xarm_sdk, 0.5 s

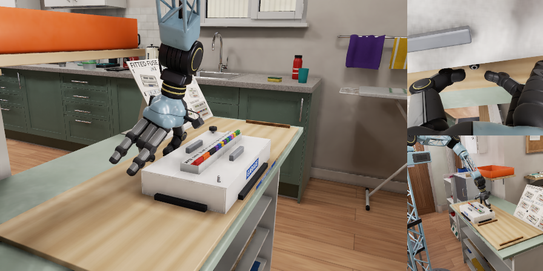R 643 -265 43, 22 -11 -97, 63 78 5, 38, tips 0 -32 158, 30 125 157, 0 30 160, -30 125 157. Camera 584 564 352, -7 -96 -29, -100 7 2
arm.set_servo_cartesian([643.2, -264.9, 42.6, 176.8, 13.8, 140.3])
arm.set_gripper_position(212)
arm.move_thumb(0.0, -31.7, 158.1)
arm.move_index(30.3, 124.5, 157.2)
arm.move_middle(0.0, 29.6, 160.1)
arm.move_ring(-30.3, 125.0, 156.6)

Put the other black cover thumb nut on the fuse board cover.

arm.set_servo_cartesian([643.5, -265.2, 25.1, 176.9, 13.3, 140.3])
arm.set_gripper_position(211)
arm.move_thumb(0.0, -31.4, 158.6)
arm.move_index(30.3, 124.9, 157.0)
arm.move_middle(0.0, 29.4, 160.0)
arm.move_ring(-30.3, 125.0, 156.8)
